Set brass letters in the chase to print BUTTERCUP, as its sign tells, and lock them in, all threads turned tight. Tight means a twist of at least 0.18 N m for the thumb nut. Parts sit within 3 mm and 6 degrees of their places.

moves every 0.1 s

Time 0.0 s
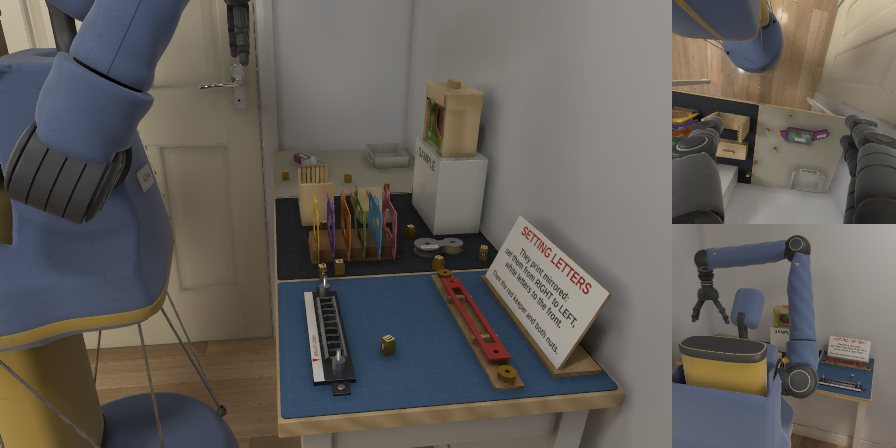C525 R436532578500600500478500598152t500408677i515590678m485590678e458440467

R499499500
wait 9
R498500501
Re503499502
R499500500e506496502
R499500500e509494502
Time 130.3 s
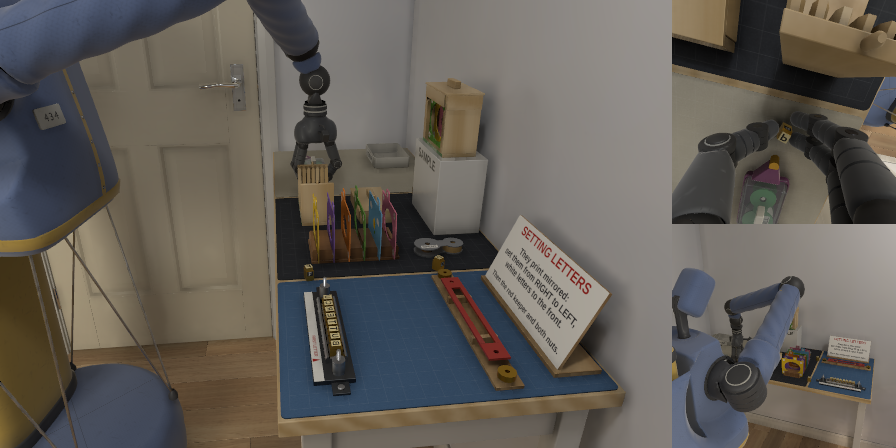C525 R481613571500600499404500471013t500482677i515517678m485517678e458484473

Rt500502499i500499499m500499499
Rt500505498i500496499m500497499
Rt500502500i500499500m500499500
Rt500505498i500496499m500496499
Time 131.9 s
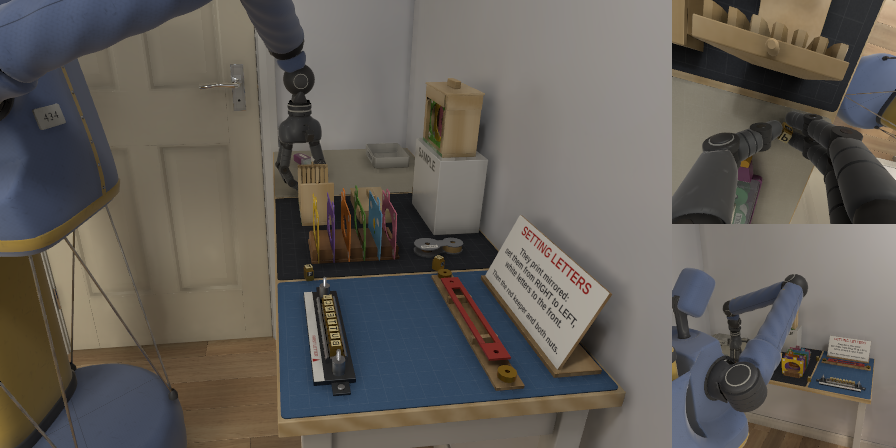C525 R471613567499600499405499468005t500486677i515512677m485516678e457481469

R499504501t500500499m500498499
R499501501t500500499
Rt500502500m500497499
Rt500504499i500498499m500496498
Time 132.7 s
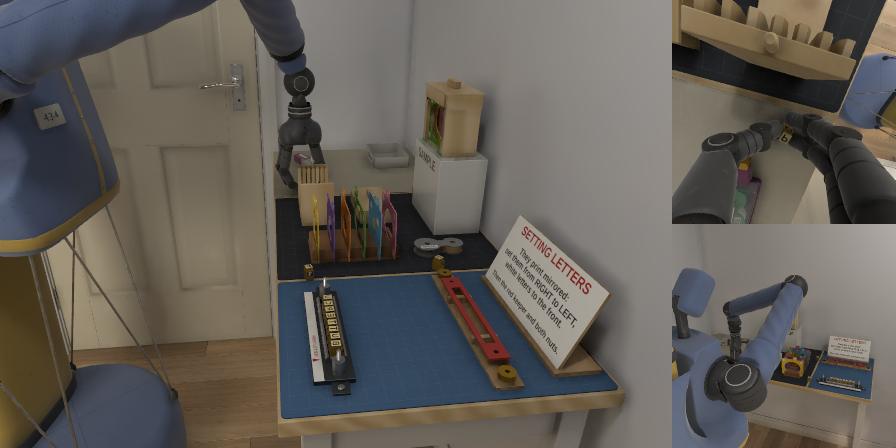C525 R471613567499600499405499468004t500486676i515510677m485515678e458482469

Rt500499500i500503500m500501500
Rt500497500i500504500m500502500
Rt500496500i500505501m500503500
Rt500495500i500505501m500504500
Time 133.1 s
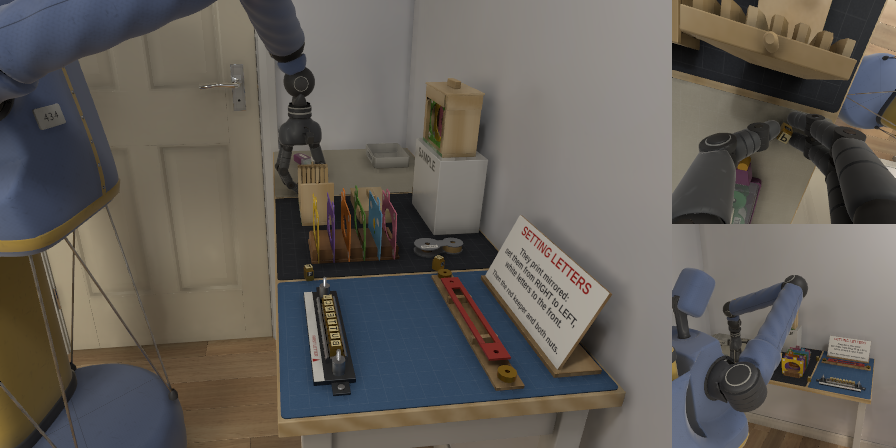C525 R471614567499600499405499468011t500483676i515514677m485518678e458482469

Rt500494500i500507501m500505500
Rm500503500
Rt500497500i500505500m500502500
hold
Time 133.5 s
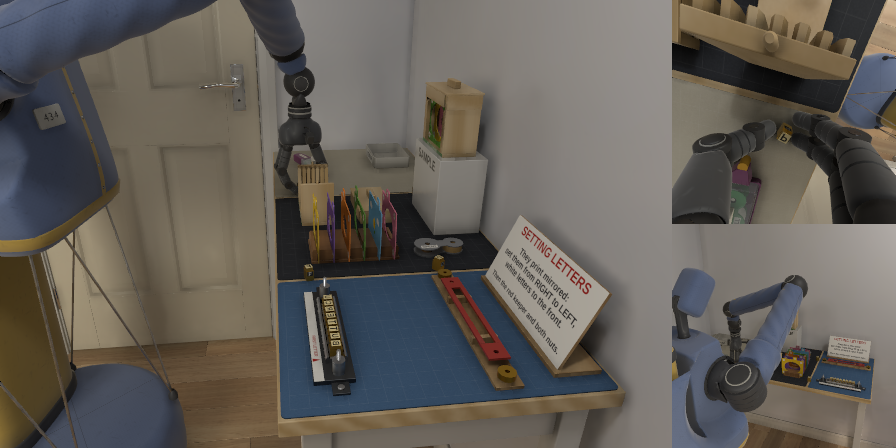C525 R471614567499600499405499468021t500478676i515521678m485521678e458482469

hold
hold
R499489500
R499479500500498499500
R499474501499490496500
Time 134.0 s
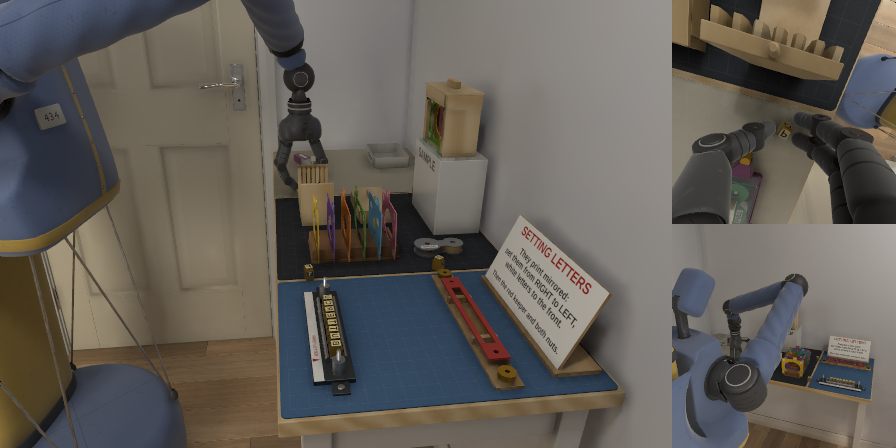C525 R471610567500600499406499467022t500478676i515522678m485522678e457480468

R498474501498480492500t500496500i500503500m500503500
R497476502496472490500e481465512
R497478501495469489500m500503500e479464515
R497480502493468488500
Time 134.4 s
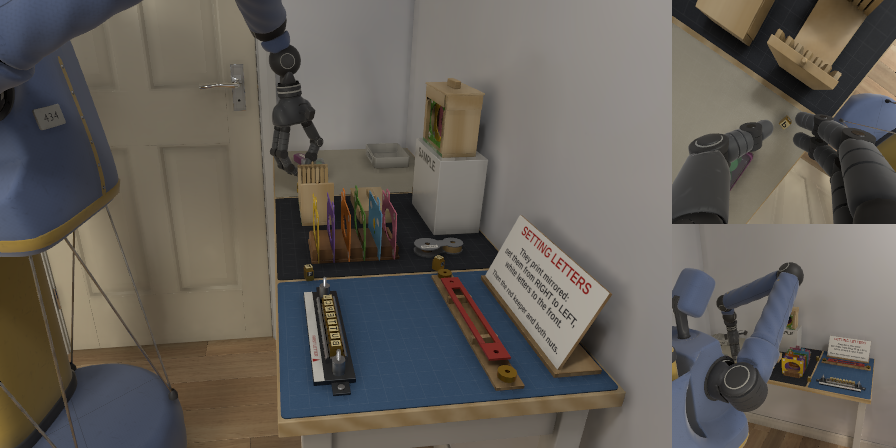C525 R471601567512599497421507440027t500474676i515524678m485524678e449465473

R498480502492468488500
R498482504490469488500
R498485505488469489500
R497497505487469489500e478481532
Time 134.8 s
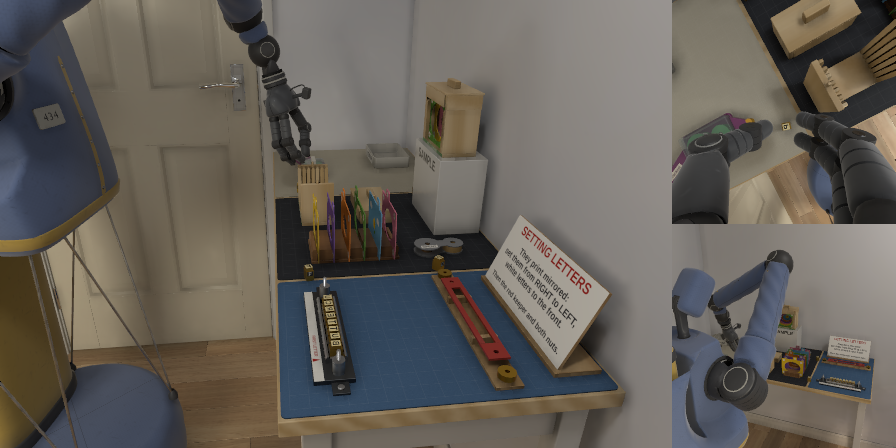C525 R471592568533594494464507407029t500474676i515525678m485525678e439452482

R497511505486470489500e481489537
R497518504485473490500
R498518502486476491500e495508532
R498516501488480492500e508519519
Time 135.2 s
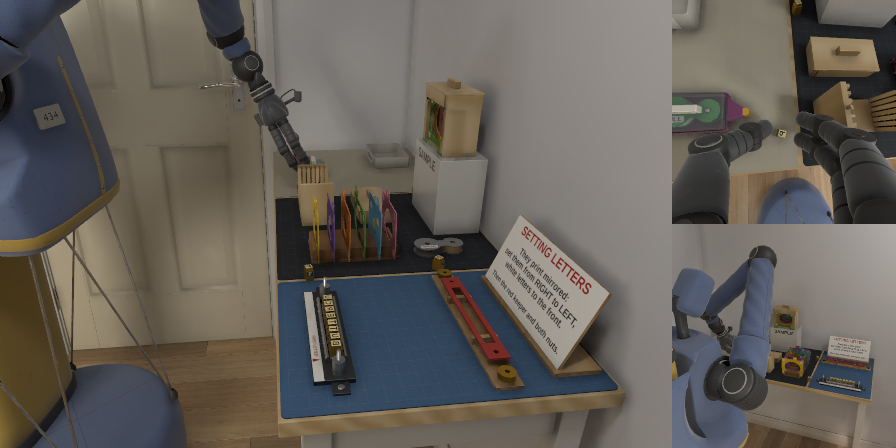C525 R471598569549587492504488401029t500474676i515525678m485525678e433450497

R498515500490484494500e514524511
R499510500493490496500e513521507
R499506500496494497500e510516504
R499503501498497498500e506510502
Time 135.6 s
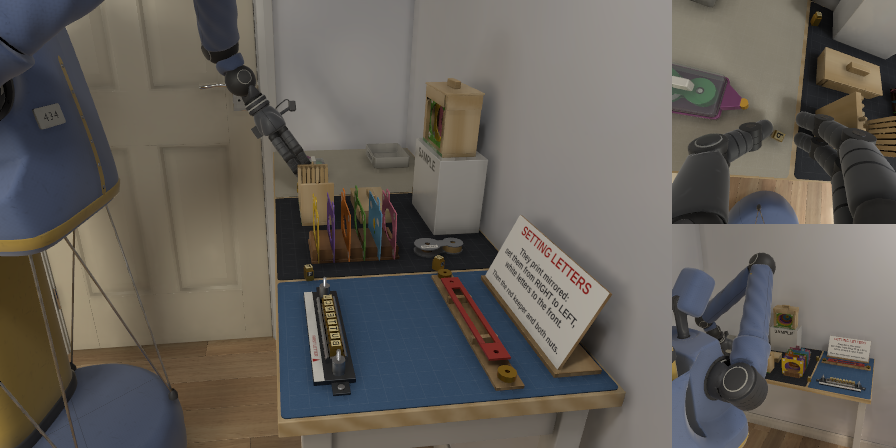C525 R471603569555583491519477405029t500474676i515525678m485525678e437458500

R498502501
hold
hold
hold
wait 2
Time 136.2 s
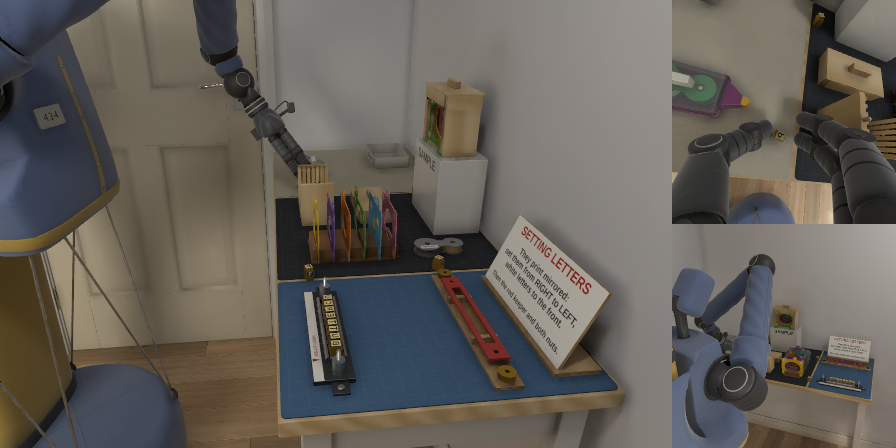C525 R471604570556582492521476405029t500474676i515525678m485525678e438459501

R499505499
R499512499
R499516499e514521499
R500515500t500502500i500498500m500498500e520529495
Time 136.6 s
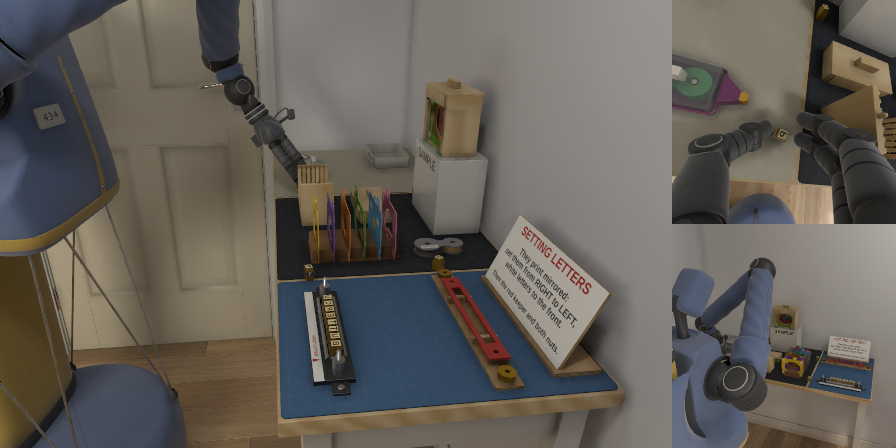C525 R471609569556582491521476405029t500474676i515525678m485525678e440463501

R500511500e515523496
R499505500e506511500
R498501500t500502500i500498500m500497500e502504500
R498499500499499499500t500499500i500501500m500499500e501503501
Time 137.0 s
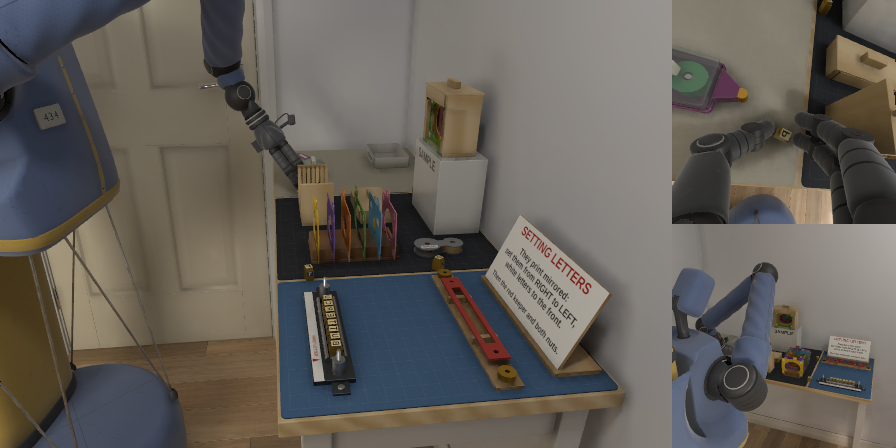C525 R471612569557582491521476405024t500476676i515522678m485522678e444469500

Rt500500501i500500501m500501500
R500499500500500500500t500503501i500497501m500496500
R500499500t500509500i500496500m500495500
Rt500506500i500494500
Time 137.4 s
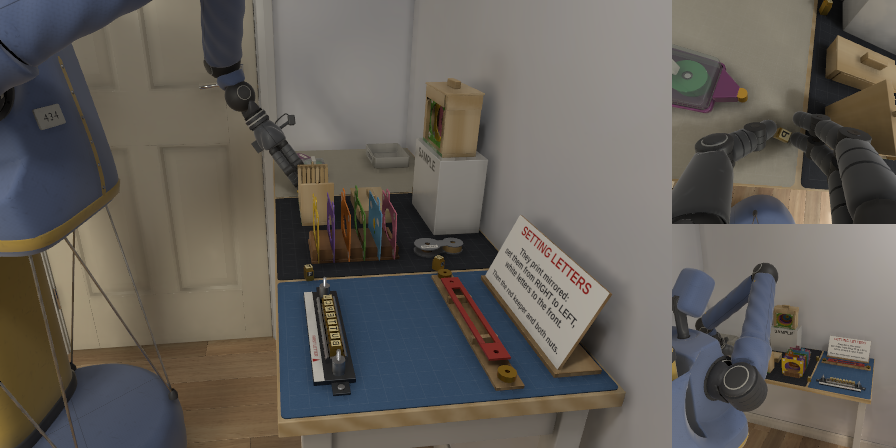C525 R471612569557582491521475405016t500481677i515520678m485519678e444469500

Rt500506500i500494500m500495500
Ri500495500m500495500
Rt500503499i500499499m500498499
Rt500506497i500498498m500495498
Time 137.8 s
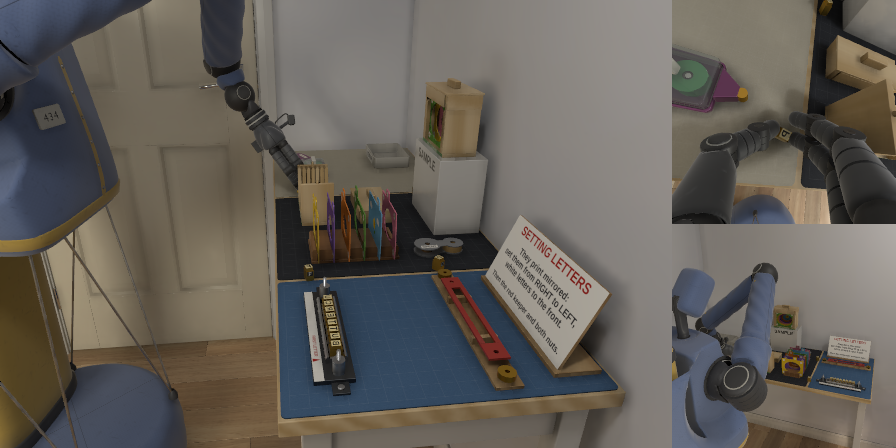C525 R471612569557582491521475405011t500483677i515515678m485518679e444469500

Rt500508496i500496498m500493497
Ri500496498
Rt500507497m500492497
Rt500507497i500497499m500490496
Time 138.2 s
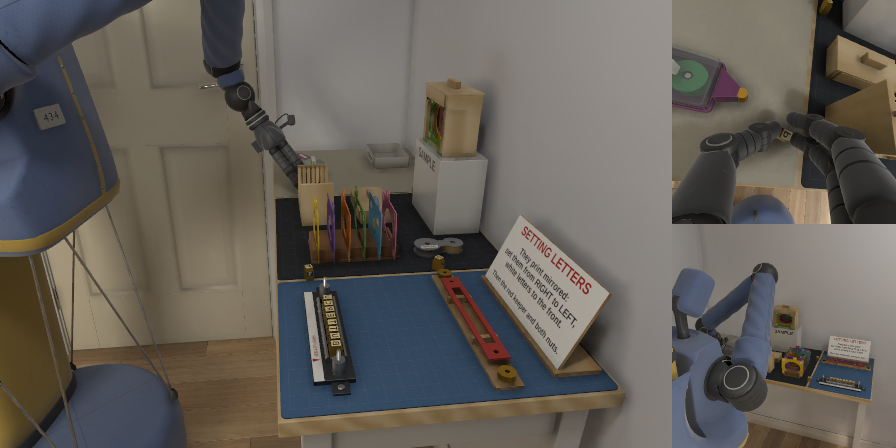C525 R471612569557582491521475405007t500485676i515512676m485518679e444469500

hold
hold
R499489500
R497477498500501500500
R492467490501504501500
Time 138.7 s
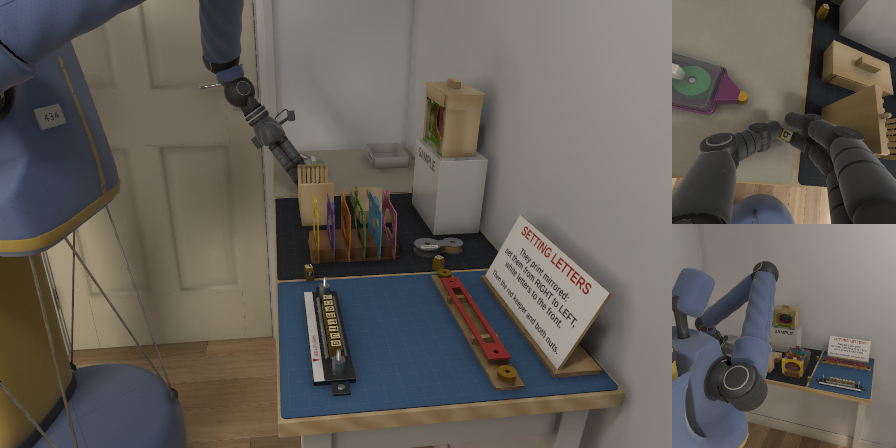C525 R471607569557582491521475405006t500485675i515510675m485518678e443466499

R487464480501506502500
R480464469501508503500
R474468460501510504500e493474464
R473473453501511504500e494476460
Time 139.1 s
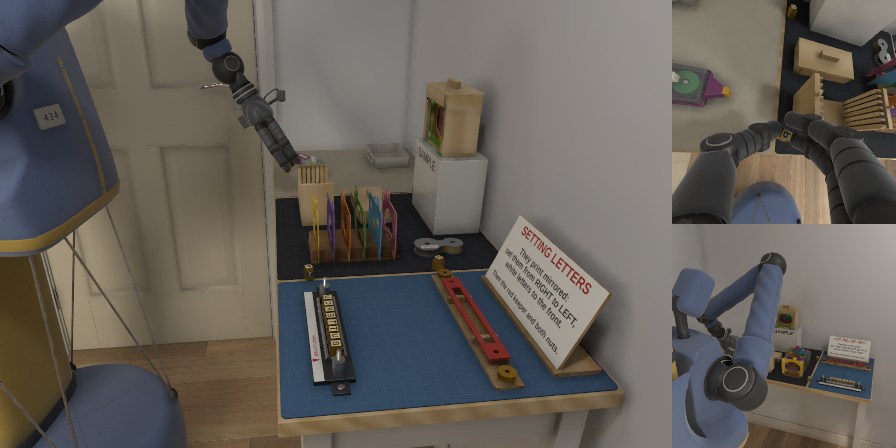C525 R463593557552584487511478403006t500485675i515510675m485518678e440455486

R476479449501512504500e496482458
R483484445501514505500e498487453
R489487443500515505500e496487453
R494490442499515504500e486477459
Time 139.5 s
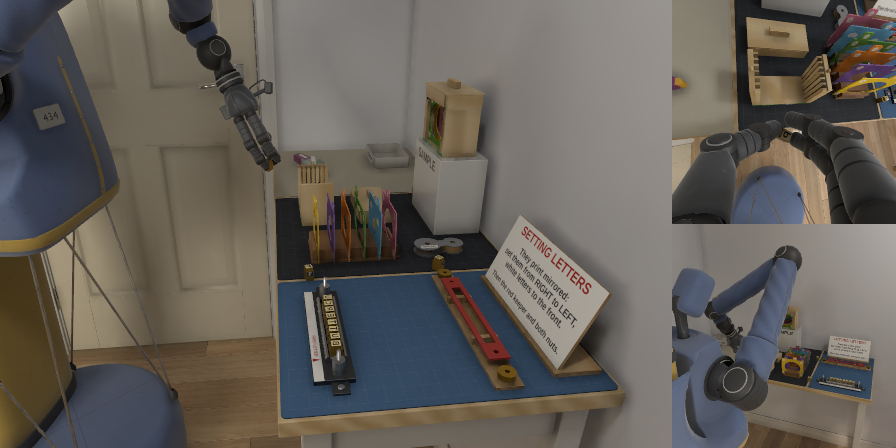C525 R456586537546587481497481402006t500485675i515510675m485518678e438448467

R497493442499515504500e477470466
R501494443499516504500e476472467
R504495442499517504500e486485461
R507497441499518503500e495497456
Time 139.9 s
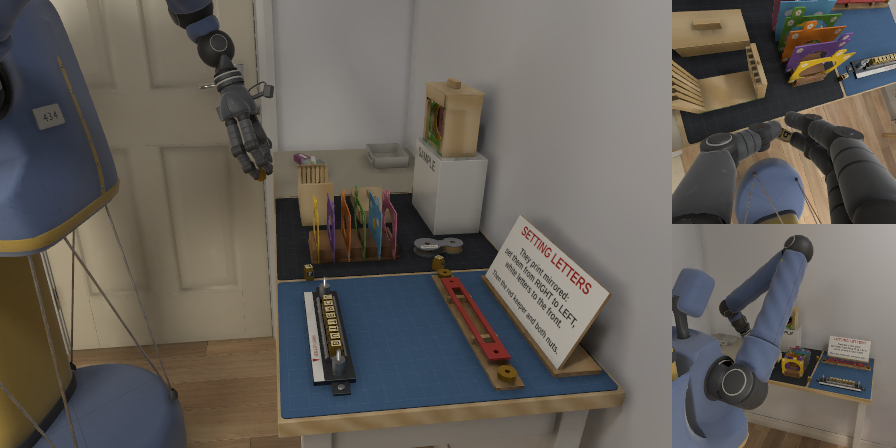C525 R455584509534589471473480406006t500485675i515510675m485518678e429437452

R508498441498517503500e499504456
R509499442497517502500e499506460
R510499442497517502500e491498470
R512500443496517501500e487491481
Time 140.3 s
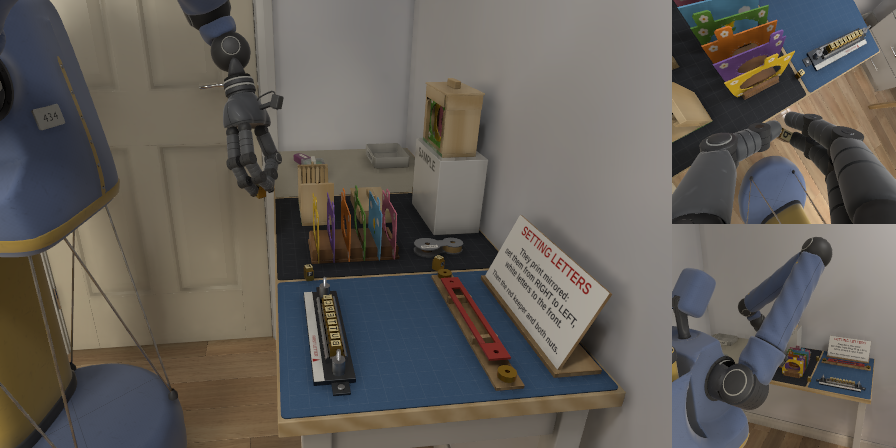C525 R459584482522590462451476416006t500485675i515510675m485518678e427437434

R515500445496516500500e491496482
R518502445495516500500e500506477
R521504445495515500500e505512476
R526506447495514499500e508514480
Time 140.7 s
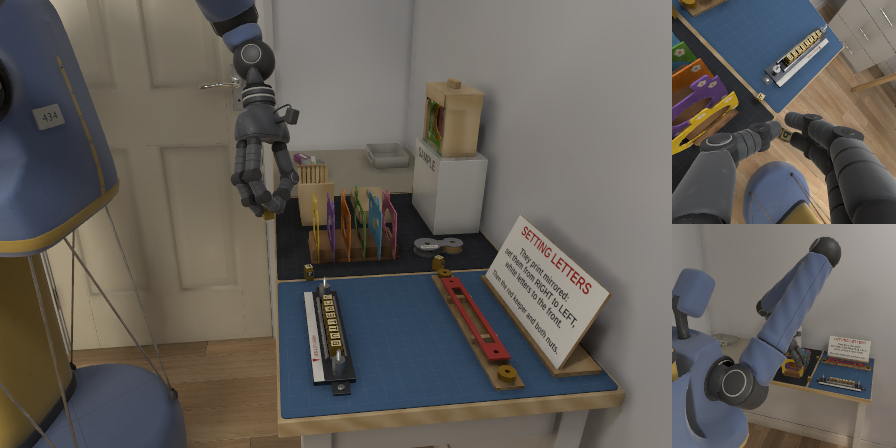C525 R466585461513588454435472429006t500485675i515510675m485518678e425438424

R530509451495513499500e511516486
R535512456495512499500t500506498m500489496e516520493
R539515462495510498500
R539520467495509498500
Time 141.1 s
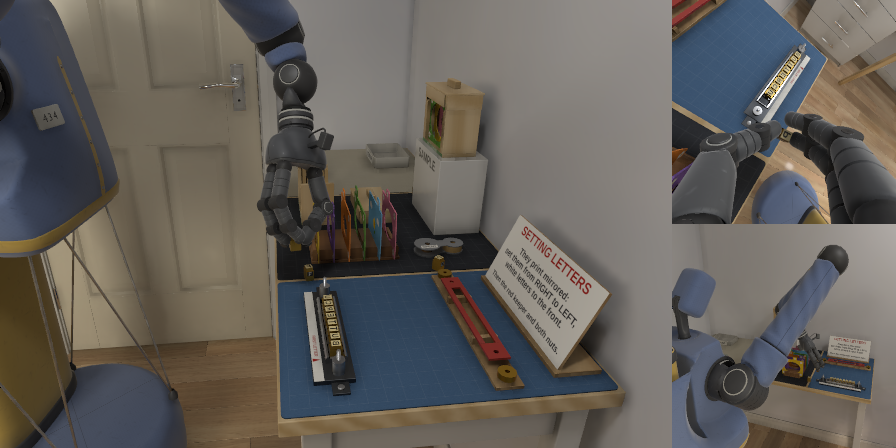C525 R481591438503584447422468446006t500485676i515510675m485517678e430446420

R535524472496507498500
R524526482497504498500
R512525491497503499500
R504520498498501499500e515517508
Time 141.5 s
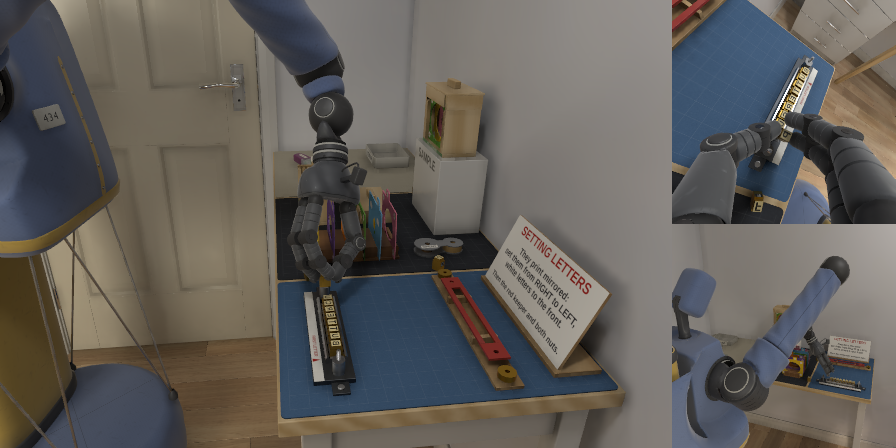C525 R492602429498582443417467455006t500485676i515510675m485517678e439456420

R501513501
R500505502
R499502502
hold
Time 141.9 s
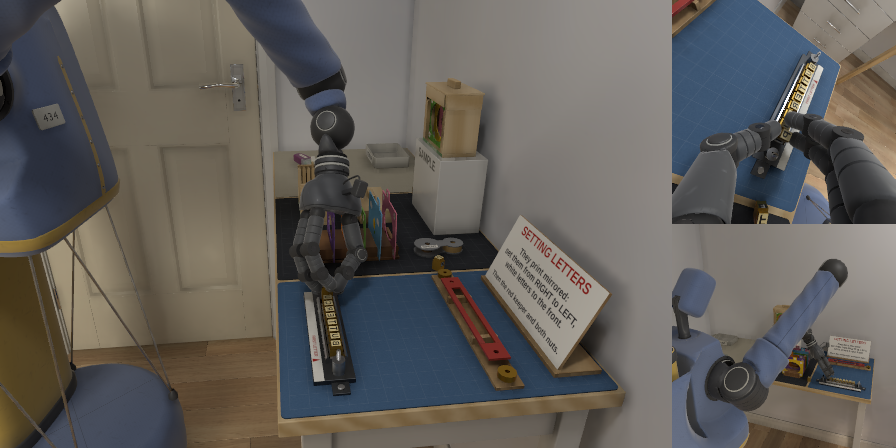C525 R492606429499582442417467455006t500485676i515510675m485517678e441459422

hold
hold
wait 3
R499499501
R499501501
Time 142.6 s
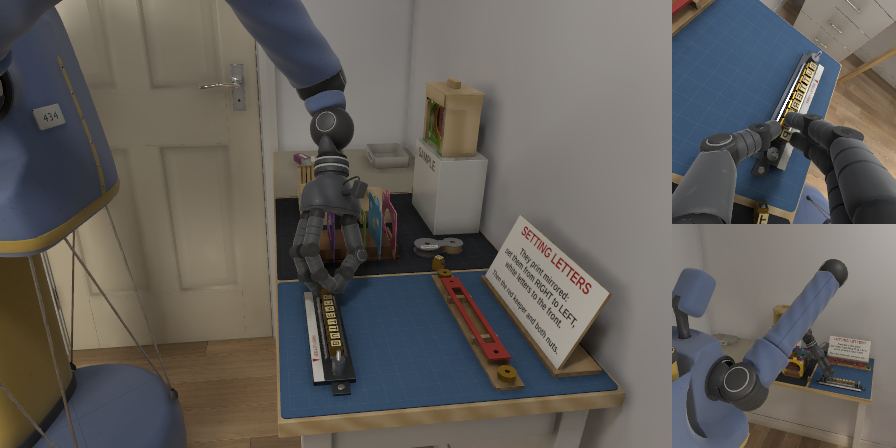C525 R492606429499582442417467455006t500485676i515510675m485517678e441459422

R499503501501499500500
R499504501
R499503500
R499503501
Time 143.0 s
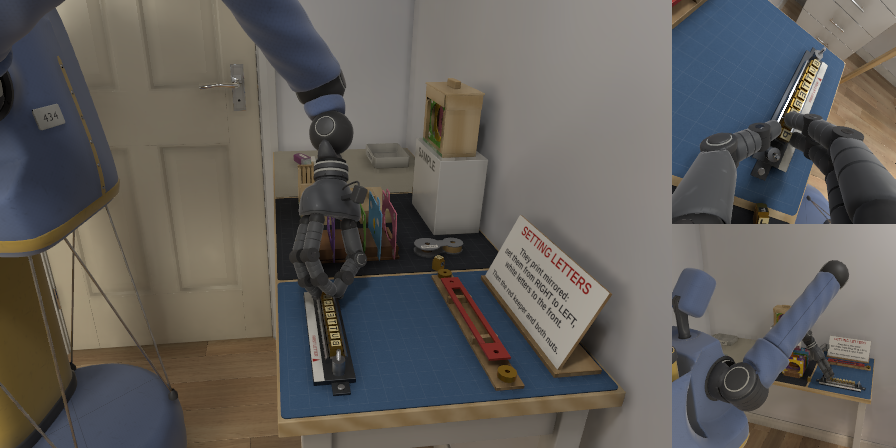C525 R492608429500582443417468454006t500485676i515510675m485517678e442460421

hold
R499500501t500506498m500488495
hold
hold
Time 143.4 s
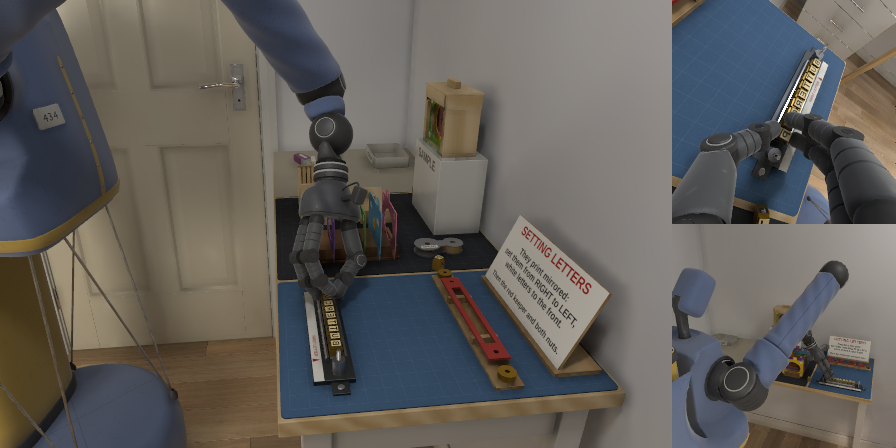C525 R492609429500582443417468454006t500485676i515510675m485517678e442460421

Rt500505498m500491497
Rt500502499m500497499
Rt500499500i500501500m500501500
Rt500498500i500502500m500502500
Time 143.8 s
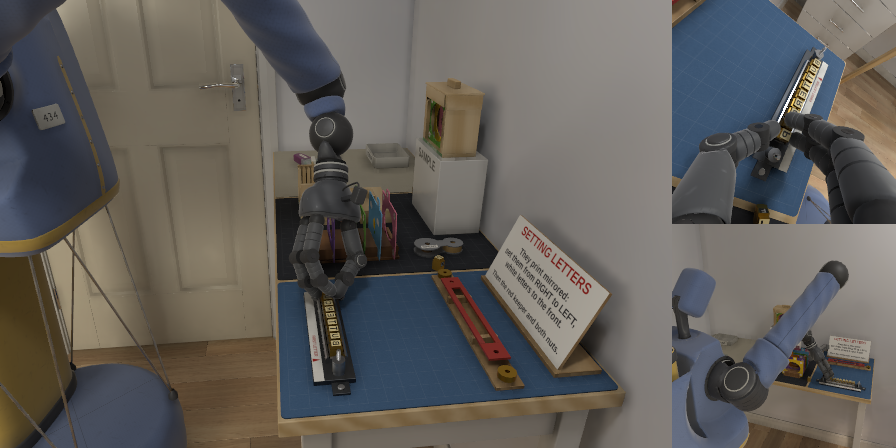C525 R492609429500582443417468454008t500483676i515510675m485518678e442460421

Rt500497500i500504500m500503500
Rm500503500
Rt500498500i500504501m500502500
hold
Ri500503501
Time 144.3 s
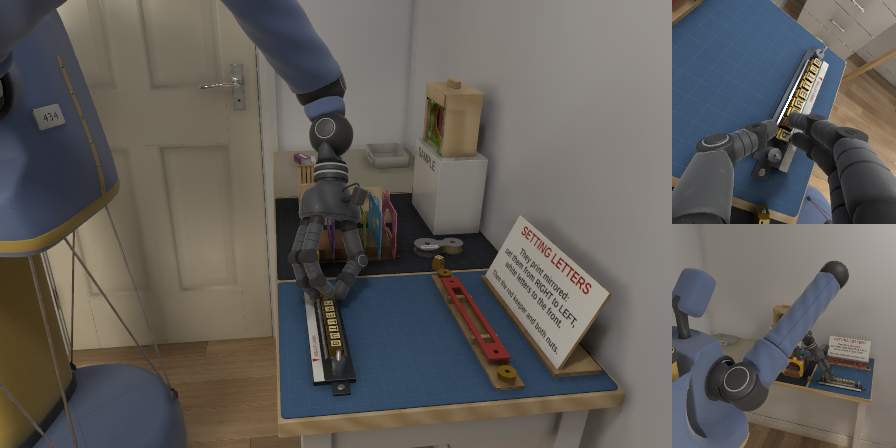C525 R492609429500582443417468454014t500481676i515513675m485521678e442460421

hold
hold
R499490501t500499500i500503501m500501500
R501481501500501499500i500503501
R514479498503503498500t500498500i500503501
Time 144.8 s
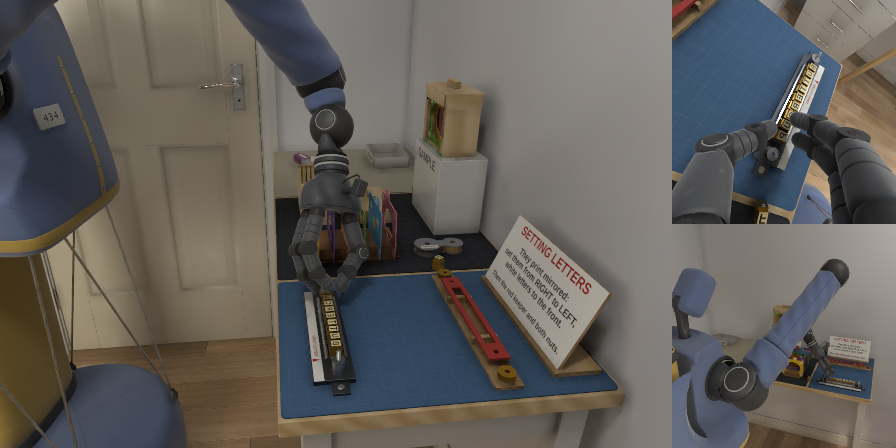C525 R493606429500582443417468454017t500480676i515516676m485521678e440458420

R529483494507505497500t500495500i500506502m500503500
R542488490511507496500t500487500i500515502m500511500e495506475
R549492489515510494500t500487501i500515502m500512500e497519461
R552494488518512494500m500509500e499532450
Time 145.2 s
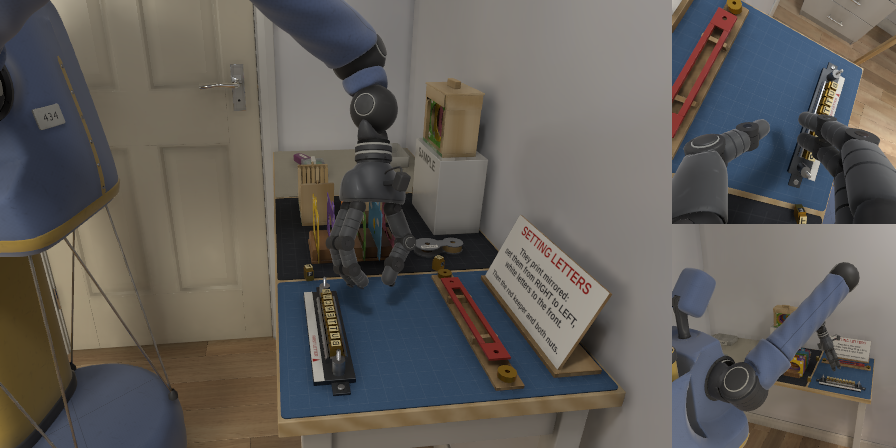C525 R512601425499592460410482461040t500468677i515530678m485531678e438461409

R552496487519514494500t500495500
R553497488519514494500i500502500e502539460
R551499489519514495500e506545466
R548502489517513496500
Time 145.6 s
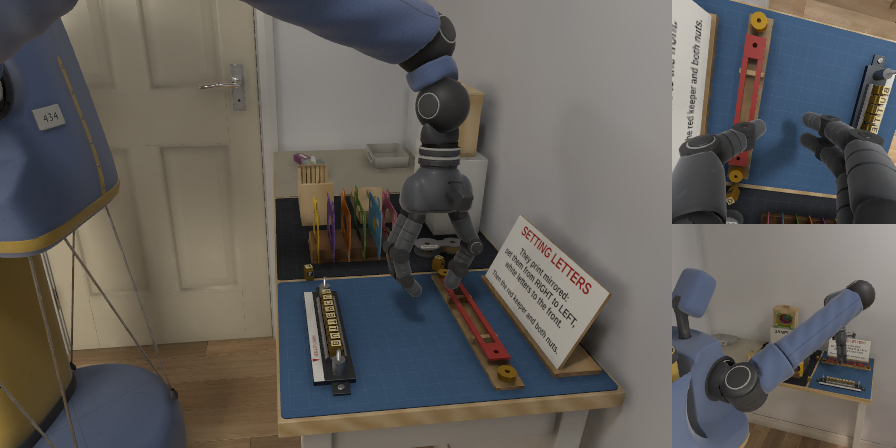C525 R534601420499599487402496478046t500465677i515533678m485533678e439476393

R544503490514510497500
R536504494510507498500
R526506496506505499500
R514507499
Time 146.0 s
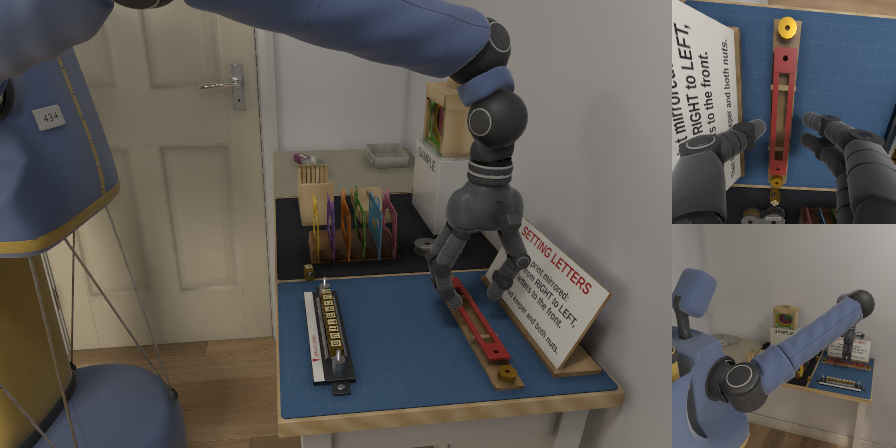C525 R549604417499600500401499488046t500464677i515533678m485533678e444487393

R504507500
R499504501
R498501501500500499500
hold
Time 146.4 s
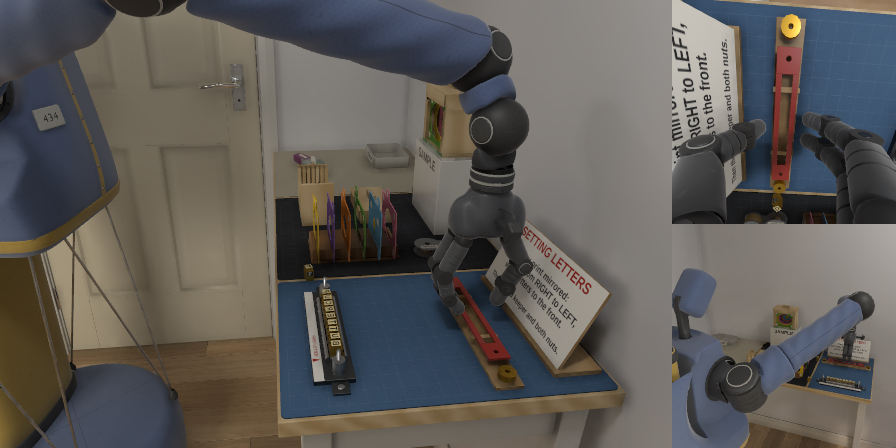C525 R549605417500600500401500488046t500464677i515533678m485533678e445488393

hold
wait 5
R499498502
hold
hold
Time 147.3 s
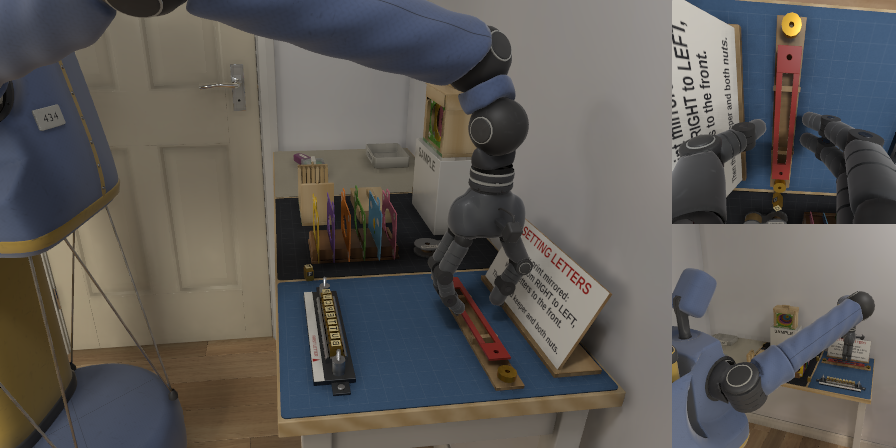C525 R549606418500600500401500488046t500464677i515533678m485533678e445488393

hold
R498504501
R498510502e505517497
R499514502501500500500e506523495
R499513501t500503500i500498500m500498500e506520497
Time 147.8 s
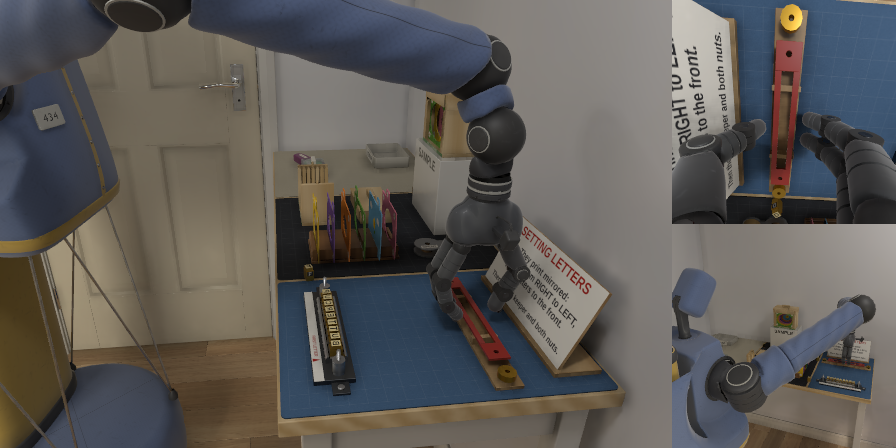C525 R549610418500600500401500488046t500464677i515533678m485533678e445493391

R499509501t500504499i500497499m500497499
R499504502t500503500i500498500m500498500
Rt500504499i500496499m500496499
Rt500499500i500500501m500500501
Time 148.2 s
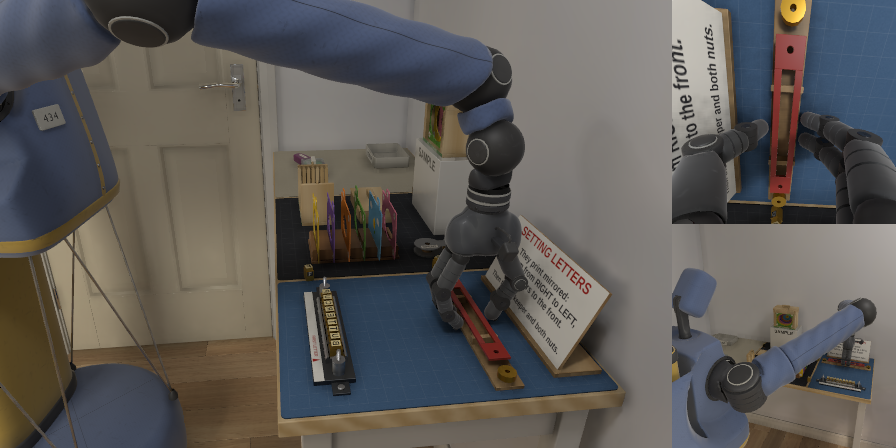C525 R549613418500600501401500488039t500469676i515530678m485530678e446495390

Rt500503500i500496500m500496500
Rt500509501i500496500m500496500
Ri500494500m500494500
Rt500504500i500495500m500495500
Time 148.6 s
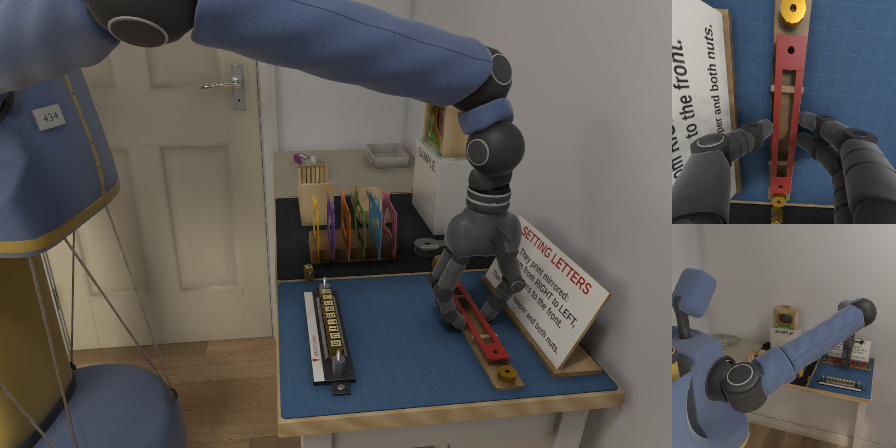C525 R549613418500600501401500488030t500475677i515527678m485527678e446495390

Ri500499500m500499500
Rt500506498i500496499m500496499
Rt500512496i500493497m500493497
Rt500516495i500490497m500490497
Rt500514495
Rt500514495i500489497m500490497
hold
Rm500489497
hold
R499497501
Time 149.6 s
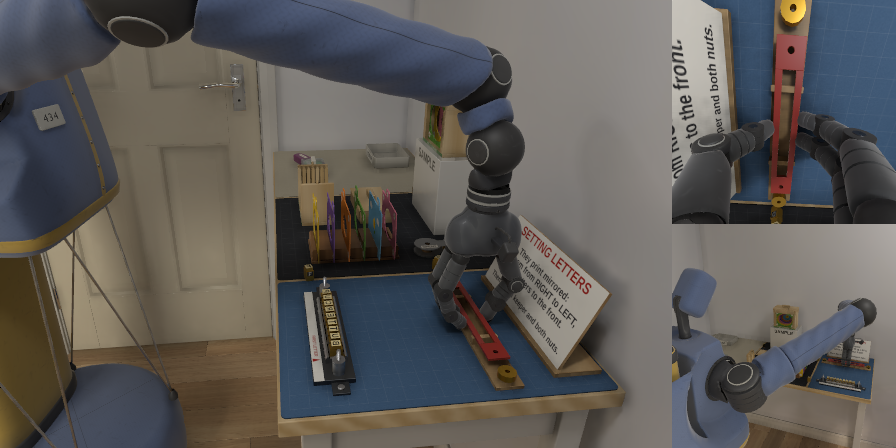C525 R549613418500600501401500488027t500476676i515526678m485526678e446495390

R498489501
R496480501
R485473499
R471472497
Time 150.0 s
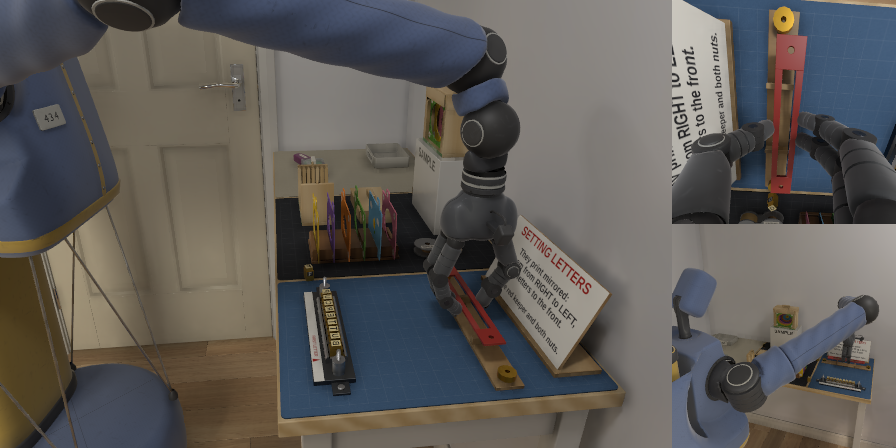C525 R546606418500600500401500488027t500476676i515526678m485526678e443491388

R458475495
R450480495
R447486494e468489465
R446491494e468493466
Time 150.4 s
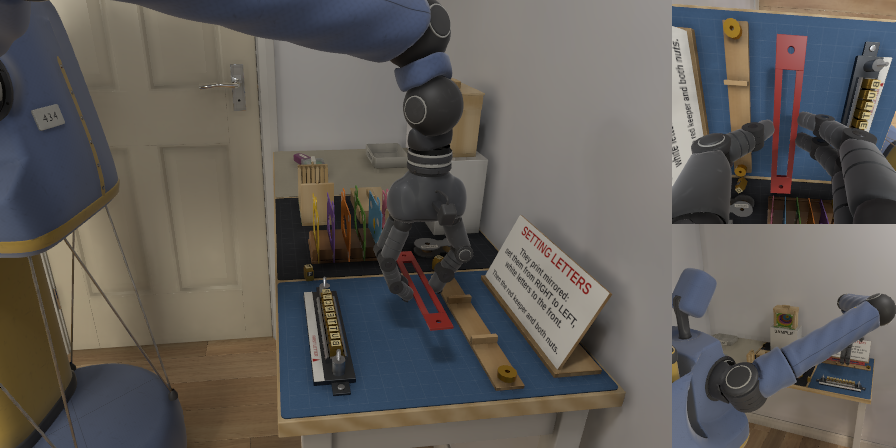C525 R524598415501600500401501488027t500476676i515526678m485526678e429484372

R445496495e468498466
R445500495e468503467
R447503494e469505469
R452505495e473507473
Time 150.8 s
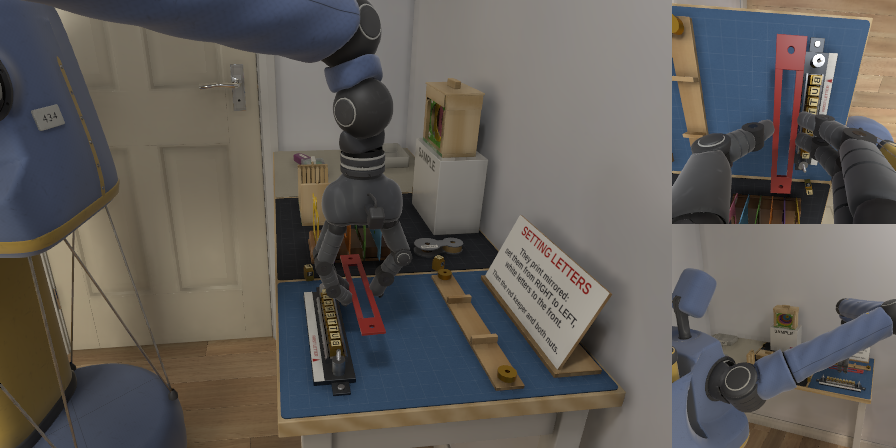C525 R502598412501600500401501488027t500476676i515526678m485526678e414484357

R464507497e482508481
R476511498e490509488
R488511500
R496508500
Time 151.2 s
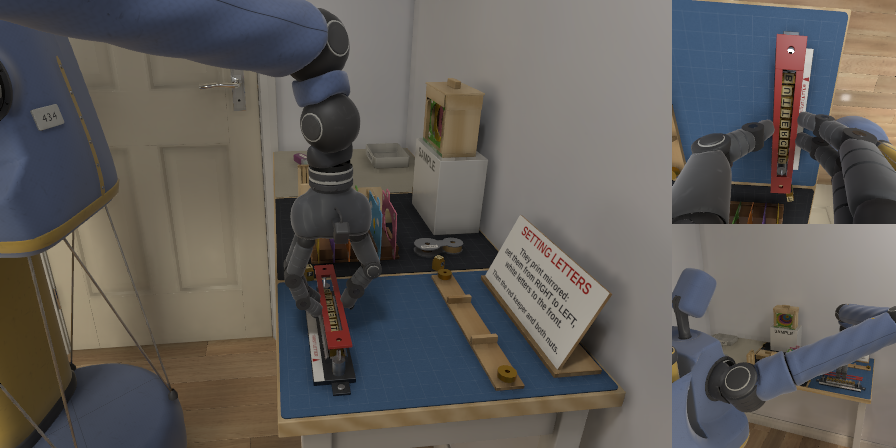C525 R493603411500600500401500488027t500476676i515526678m485526678e408486351

R499504501
R499501501
hold
hold
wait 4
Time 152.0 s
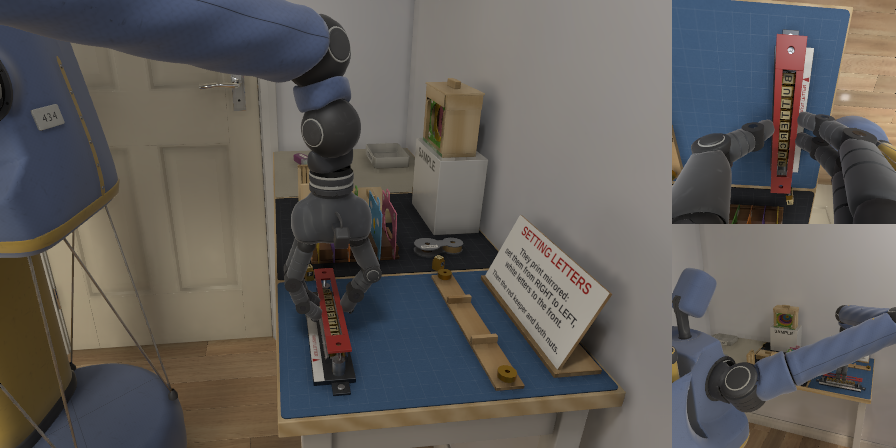C525 R493604411500600501401500488027t500476676i515526678m485526678e408487351

hold
R500501502
R500503502500501501500
R500503502
R499502502
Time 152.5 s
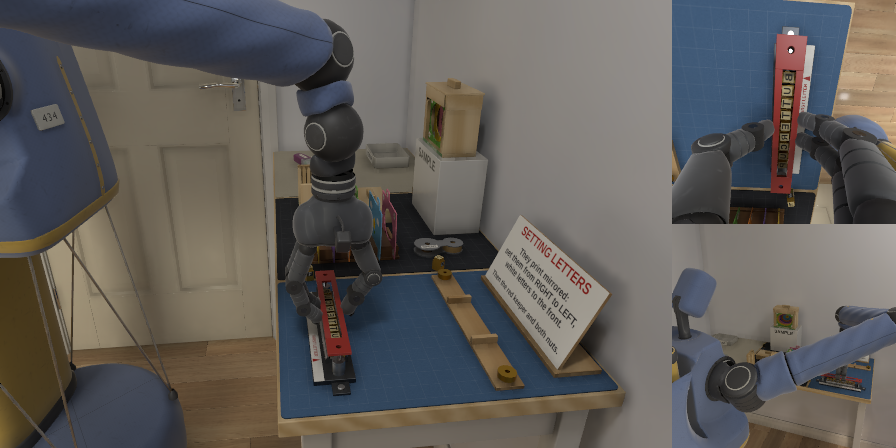C525 R493606411499600501401499489027t500476676i515526678m485526678e409488351

R499502501
R499502500
hold
hold
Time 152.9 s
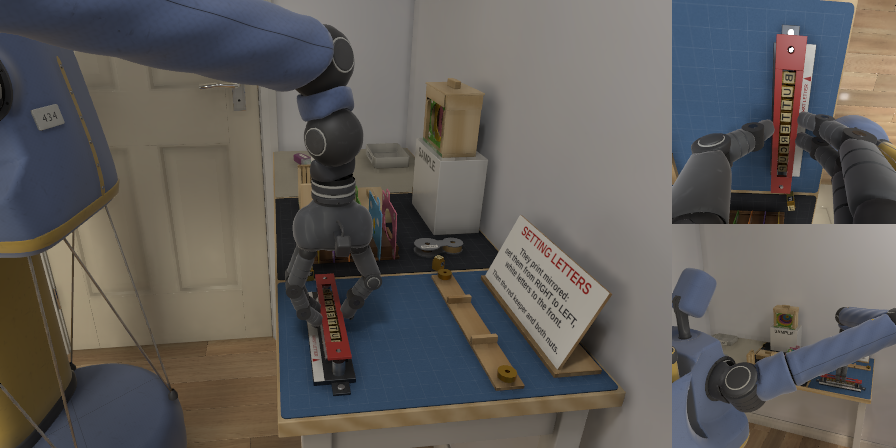C525 R493607411499600501401499489027t500476676i515526678m485526678e409488351

hold
R499500501500499500500
R499501501
R499502501
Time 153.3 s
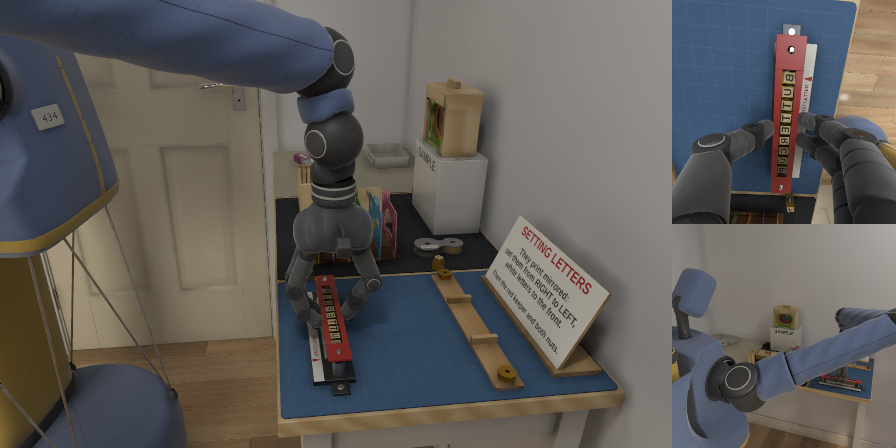C525 R493608411499600501401499488027t500476676i515526678m485526678e410489351

R499502501
R499503501
R499503501
hold
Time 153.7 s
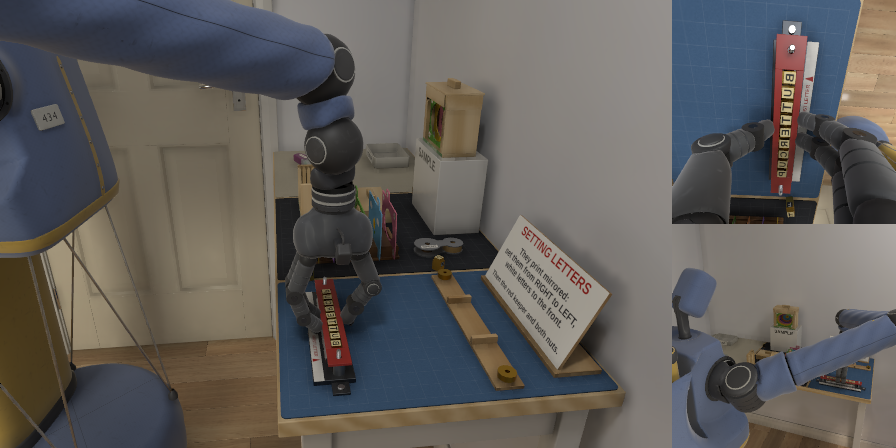C525 R493610411499600501401499488027t500476676i515526678m485526678e410490351

R499499500
hold
R499499501
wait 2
Rt500506498i500494498m500494498
Rt500500501i500499500m500499500
Rt500498500i500502500m500502500
Rt500498500i500503500m500503500
